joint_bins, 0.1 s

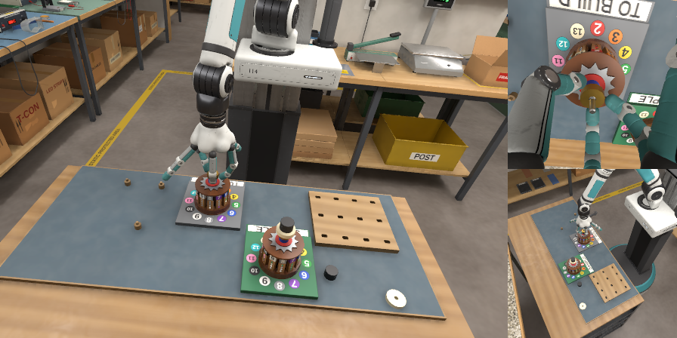R joints 17 31 124 0 25 -62, 465 -123 129, 0 0 -100, 71 70 0, 34, tips 0 -25 146, 112 -37 129, 15 20 147, -15 21 147, -113 -37 129. Torso joints 819. Base. Camera 1102 -19 639, -80 0 -60, -6 99 8

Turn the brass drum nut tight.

129 127 129 130 126 85 55 128 128 128 128 128 128 128 128 128 128 128 128 128 128 128 128 128 128 128
